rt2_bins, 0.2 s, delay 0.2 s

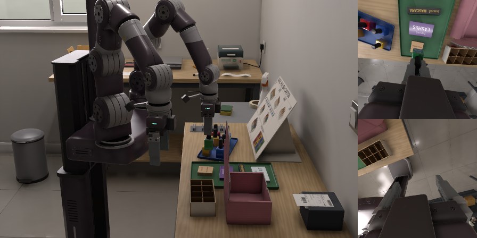R 258 -359 290, 0 0 -100, 0 -100 0, 94. L 330 102 187, 0 2 -100, 6 -100 -2, 16. Base. Camera 558 -1494 821, -20 92 -34, 98 21 -1

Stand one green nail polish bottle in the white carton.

0 128 128 128 128 128 128 0 127 90 133 129 127 132 255 128 128 128
